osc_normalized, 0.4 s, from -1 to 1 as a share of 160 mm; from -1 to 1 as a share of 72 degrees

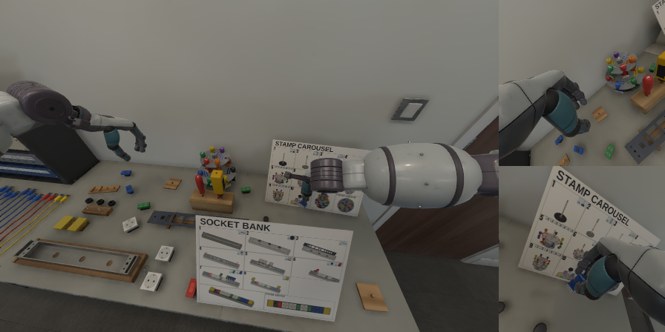R 619 -230 919, -1 1 -100, 92 -40 -1, 15, tips 20 38 153, 34 74 155, 9 74 154. L 690 432 1084, 0 0 -100, -94 33 0, 36, tips 21 -30 153, 34 -86 155, 9 -86 155. Base. Head 0 42. Camera 196 0 1458, 74 0 -67, 0 -100 0

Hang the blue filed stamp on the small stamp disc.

[0.303, 0.508, 0.118, 0.001, 0.001, -0.148, 0.99, 0.000, 0.000, 0.000, 0.000, 0.000, 0.000, 0.000, 0.000, 0.000, 0.000, 0.000, 0.000, 0.000, 0.000, 0.000, 0.39, 0.000, 0.000, 0.000, 0.000, 0.000, 0.000, 0.000, 0.000, 0.000, 0.000, 0.000, 0.000, 0.000, 0.000]
